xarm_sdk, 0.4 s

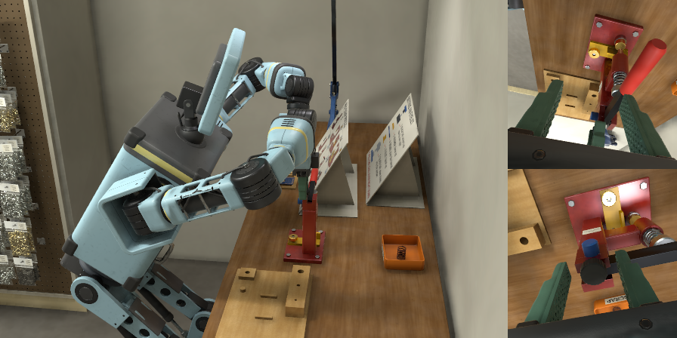R 463 -22 214, 3 0 -100, -1 100 0, 47. L 421 157 247, 0 -50 -87, 100 1 0, 60. Base. Camera 617 -1642 1041, -16 89 -42, 99 17 -3
right.set_servo_cartesian([462.9, -22.0, 213.9, 179.8, 1.9, -179.6])
right.set_gripper_position(366)
left.set_servo_cartesian([420.7, 156.7, 247.1, -179.7, 29.9, 90.7])
left.set_gripper_position(460)
base.move(0.0, 0.0, 0.0)

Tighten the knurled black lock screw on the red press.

right.set_servo_cartesian([466.8, -22.0, 212.9, 180.1, 0.5, -179.6])
right.set_gripper_position(328)
left.set_servo_cartesian([389.0, 191.1, 259.9, -179.4, 29.7, 90.7])
base.move(-0.1, -0.1, 0.0)
